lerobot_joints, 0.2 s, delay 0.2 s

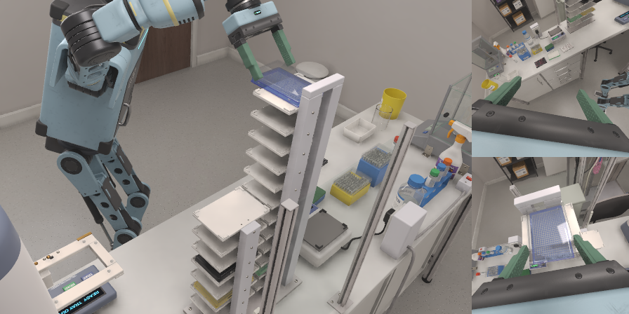R joints -3 131 44 76 -89 88 55, 503 -526 630, 51 -45 -73, -70 -72 -5, 88. L joints 46 78 25 125 -58 90 -35, 319 327 502, 47 -61 -63, -87 -22 -44, 110. Torso joints 482. Camera 415 -1356 1022, 3 80 -60, 100 2 8
{"right_j1.pos": -3.1, "right_j2.pos": 131.3, "right_j3.pos": 44.4, "right_j4.pos": 76.2, "right_j5.pos": -89.3, "right_j6.pos": 88.3, "right_j7.pos": 55.0, "right_grip.pos": 80, "left_j1.pos": 45.9, "left_j2.pos": 77.8, "left_j3.pos": 25.5, "left_j4.pos": 125.4, "left_j5.pos": -58.1, "left_j6.pos": 89.8, "left_j7.pos": -35.5, "left_grip.pos": 100, "t1.pos": 482.4}

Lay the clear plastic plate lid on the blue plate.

{"right_j1.pos": -3.2, "right_j2.pos": 130.6, "right_j3.pos": 44.2, "right_j4.pos": 77.0, "right_j5.pos": -89.8, "right_j6.pos": 87.1, "right_j7.pos": 56.0, "right_grip.pos": 64, "left_j1.pos": 45.9, "left_j2.pos": 77.8, "left_j3.pos": 25.4, "left_j4.pos": 125.4, "left_j5.pos": -58.1, "left_j6.pos": 89.8, "left_j7.pos": -35.5, "left_grip.pos": 100, "t1.pos": 482.4}
